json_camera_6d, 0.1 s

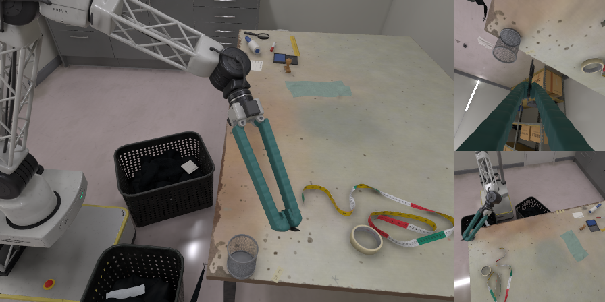R 142 166 707, 33 93 -17, 91 -26 33, 5. Camera 1617, 1 -73 -68
{"arm": {"position": [0.142, 0.166, 0.707], "rotation": [-0.265, 0.263, 0.927, 0.906, -0.260, 0.333], "gripper": 0.005}}

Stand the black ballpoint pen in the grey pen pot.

{"arm": {"position": [0.110, 0.169, 0.685], "rotation": [-0.190, 0.406, 0.894, 0.922, -0.239, 0.305], "gripper": 0.003}}
